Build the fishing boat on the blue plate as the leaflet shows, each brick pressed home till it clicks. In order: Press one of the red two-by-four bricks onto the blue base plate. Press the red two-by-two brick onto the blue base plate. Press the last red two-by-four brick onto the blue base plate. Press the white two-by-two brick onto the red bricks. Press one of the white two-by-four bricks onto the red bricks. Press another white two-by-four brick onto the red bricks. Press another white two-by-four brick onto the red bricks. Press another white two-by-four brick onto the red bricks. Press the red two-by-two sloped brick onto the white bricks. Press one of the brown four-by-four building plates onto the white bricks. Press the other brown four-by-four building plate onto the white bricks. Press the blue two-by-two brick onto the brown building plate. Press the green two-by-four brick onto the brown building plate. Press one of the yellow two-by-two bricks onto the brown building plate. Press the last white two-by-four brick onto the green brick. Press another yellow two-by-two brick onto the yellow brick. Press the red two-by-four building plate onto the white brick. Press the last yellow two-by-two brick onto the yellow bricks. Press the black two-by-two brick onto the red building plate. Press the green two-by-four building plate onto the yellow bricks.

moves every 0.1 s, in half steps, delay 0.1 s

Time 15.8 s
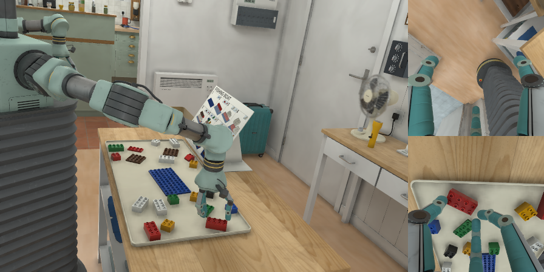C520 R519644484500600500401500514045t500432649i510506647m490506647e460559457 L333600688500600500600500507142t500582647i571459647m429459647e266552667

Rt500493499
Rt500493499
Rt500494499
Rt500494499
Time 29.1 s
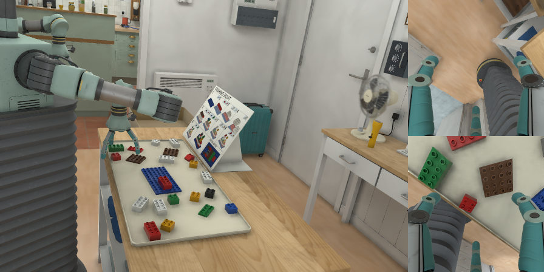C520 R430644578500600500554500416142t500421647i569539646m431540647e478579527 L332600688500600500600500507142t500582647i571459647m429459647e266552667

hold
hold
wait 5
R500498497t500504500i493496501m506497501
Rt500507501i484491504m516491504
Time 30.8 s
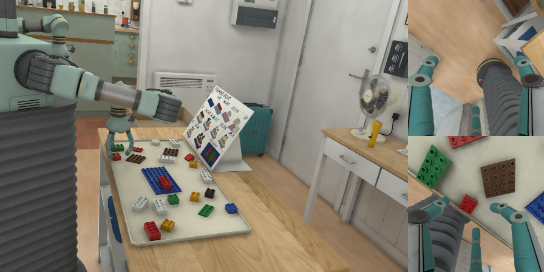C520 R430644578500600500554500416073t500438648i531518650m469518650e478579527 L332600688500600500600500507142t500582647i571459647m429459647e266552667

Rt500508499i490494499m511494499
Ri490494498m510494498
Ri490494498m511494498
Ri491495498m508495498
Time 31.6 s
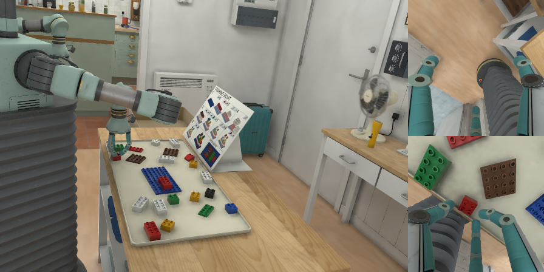C520 R430646578500600500554500416038t500447647i512507647m488507647e478580527 L332600688500600500600500507142t500582647i571459647m429459647e266552667

R502526499
hold
hold
hold
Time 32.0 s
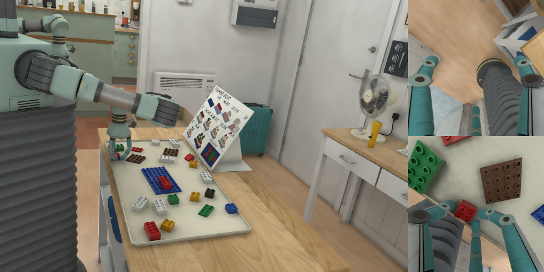C520 R431651578500600500554500416038t500447647i512507647m488507647e477583526 L332600688500600500600500507142t500582647i571459647m429459647e266552667

hold
Rt500505500i496497500m505497500
hold
Ri496497500m505497500
Rt500505500i495497500m505497500
Rt500505500i495498500m505497500
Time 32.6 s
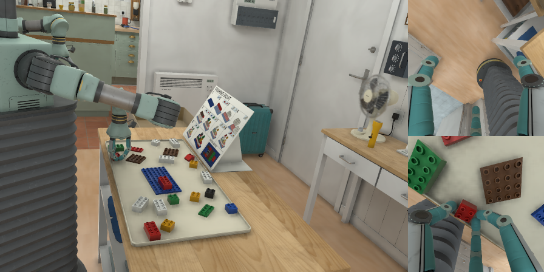C520 R431651578500600500554500416028t500452647i508504647m492504647e477583526 L332600688500600500600500507142t500582647i571459647m429459647e266552667

Rt500505499m504498499
Rt500505500
Rt500505500
Rt500505499i491495495m509495495
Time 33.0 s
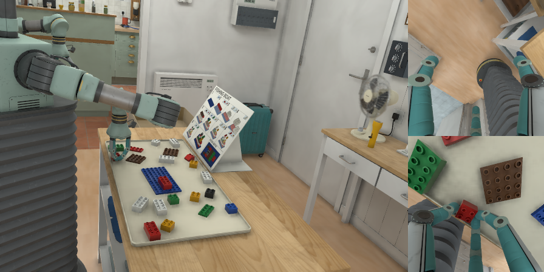C520 R431651578500600500554500416022t500457647i507503648m493503648e477583526 L332600688500600500600500507142t500582647i571459647m429459647e266552667

Rt500514497i480489486m521489486
Rt500523493i471484475m530483475
Rt500526492i469483472m532483472
Rt500526491i468483472m532483472
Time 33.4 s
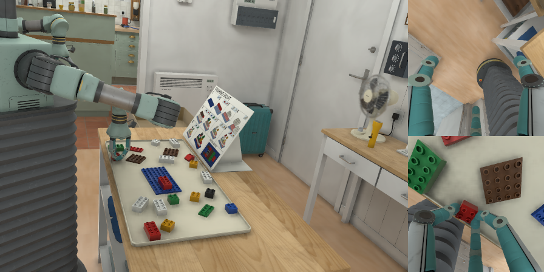C520 R431651578500600500554500416018t500459646i505501647m495501647e477583526 L332600688500600500600500507142t500582647i571459647m429459647e266552667

hold
hold
R502478496500502500500i468483473
R506460492500506500500t500525492
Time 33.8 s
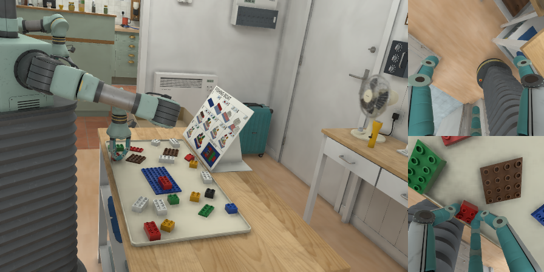C520 R431651578500600500554500416017t500460646i505501647m495502647e477583526 L332600688500600500600500507142t500582647i571459647m429459647e266552667

R516448487500516500500
R525454480500528500500
R531464472500538500500
R539472468500544500500
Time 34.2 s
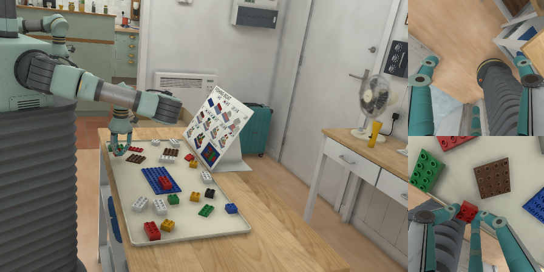C520 R433644576500600500545500411017t500460646i505501647m495502647e478579522 L332600688500600500600500507142t500582647i571459647m429459647e266552667

R542480466500546500500
R542484466500548500500
R540488467500548500500
R540490467500548500500
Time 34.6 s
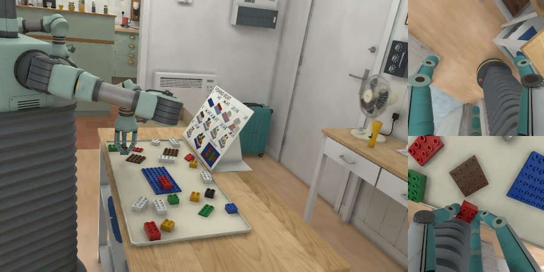C520 R440640571500600500520500402017t500460646i505501647m495502647e479577512 L332600688500600500600500507142t500582647i571459647m429459647e266552667

R540492467500548500500
R540492467499548498500
R540492467499548498500
R540494467499548498500
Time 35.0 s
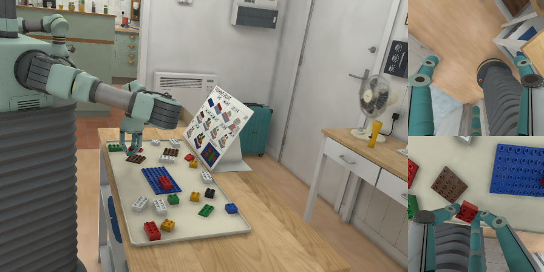C520 R446639567500600500496500400017t500460646i505501647m495502647e478576504 L332600688500600500600500507142t500582647i571459647m429459647e266552667

R542496466500548500500
R540496467502548499500
R540496467502548499500
R540496467500548500500
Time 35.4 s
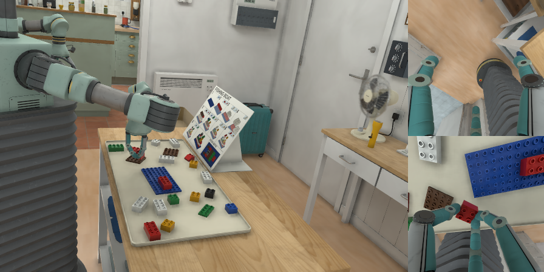C520 R453639561500600499468500405017t500460646i505501647m495502647e477575496 L332600688500600500600500507142t500582647i571459647m429459647e266552667

R540496467500548500500
R540496467500546500500
R540498467500546500500
R540498467500548500500
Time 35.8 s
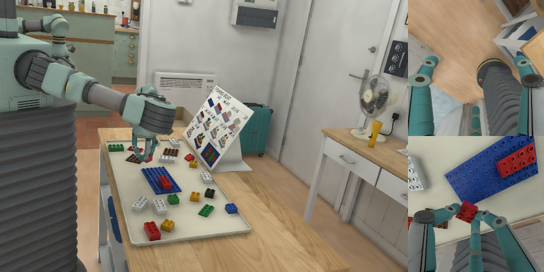C520 R460638556500600500443500418017t500460646i505501647m495502647e475574488 L332600688500600500600500507142t500582647i571459647m429459647e266552667

R540500467500548500500
R540500467499548498500
R537502470499544498500
R533502473499538498500
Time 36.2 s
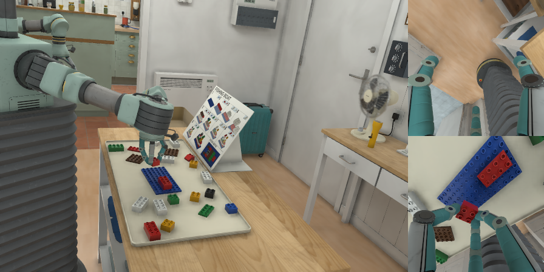C520 R467639551500600500423499436017t500460646i505501647m495502647e473573481 L332600688500600500600500507142t500582647i571459647m429459647e266552667

R525504477500532500500
R522506482502526499500
R516508487502518499500
R508512491500512500500
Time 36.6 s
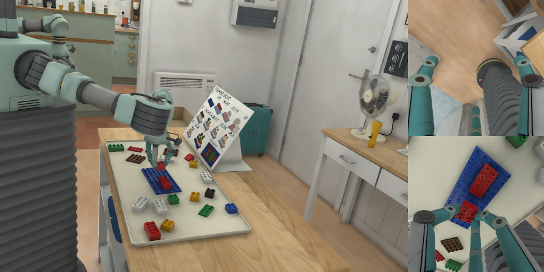C520 R472640547500600499411500455017t500460646i505501647m495502647e471572477 L332600688500600500600500507142t500582647i571459647m429459647e266552667

R503512495
R500512497
hold
hold
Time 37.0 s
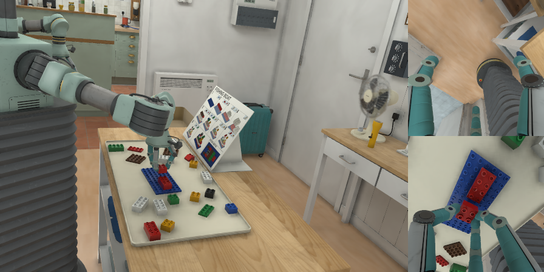C520 R473642546500600499409499458017t500460646i505501647m495502647e471573477 L332600688500600500600500507142t500582647i571459647m429459647e266552667

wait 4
R497498500
hold
hold
hold
R497502497
R496508498498500501500
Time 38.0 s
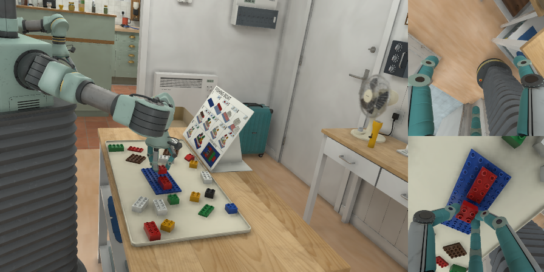C520 R473643546500600499409500458017t500460646i505501647m495502647e471573477 L332600688500600500600500507142t500582647i571459647m429459647e266552667

R497516497
R499518498
R502518496
R501516494
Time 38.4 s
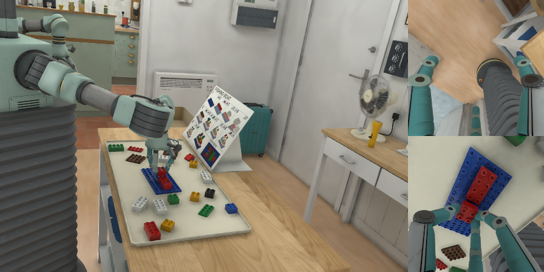C520 R473645546499600499409499458017t500460646i505501647m495502647e471574477 L332600688500600500600500507142t500582647i571459647m429459647e266552667

R501514494
R499510496
R500508497
R499508498
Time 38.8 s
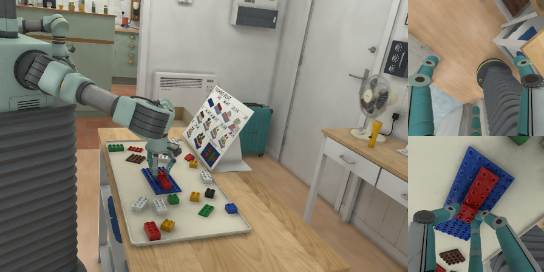C520 R473648545499600498409499458017t500460646i505501647m495502647e471574477 L332600688500600500600500507142t500582647i571459647m429459647e266552667

hold
hold
hold
hold
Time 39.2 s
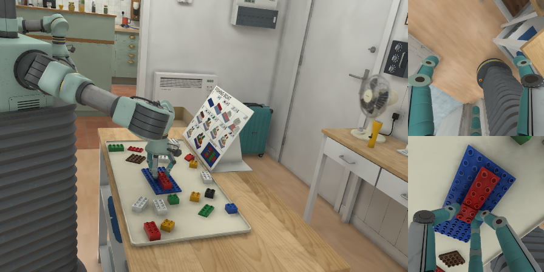C520 R473649545499600499409499458017t500460646i505501647m495502647e471575477 L332600688500600500600500507142t500582647i571459647m429459647e266552667

hold
R499508498498500501500
R499514496
R499520496498500504500
R498524494
R498522494498500504500
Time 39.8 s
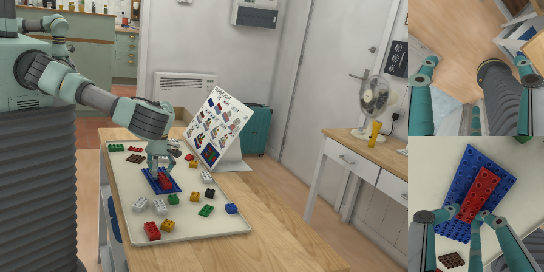C520 R473650545499600498409498458017t500460646i505501647m495501647e471575477 L332600688500600500600500507142t500582647i571459647m429459647e266552667

hold
hold
hold
R499508496498500501500t500513497i483491488m518491488
R499500498t500499500i499500500m501500500
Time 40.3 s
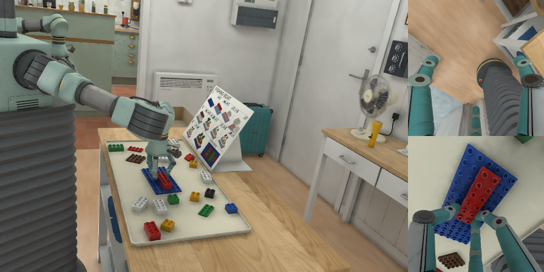C520 R473650545499600499409499458017t500460646i505501647m495501647e471575477 L332600688500600500600500507142t500582647i571459647m429459647e266552667

R499498498500500500500t500499500i501501500m499501500
R502496499t500498500i502501500m498501500
Rt500497500i503501499m497501499
R500492497t500492500i509505499m491505499
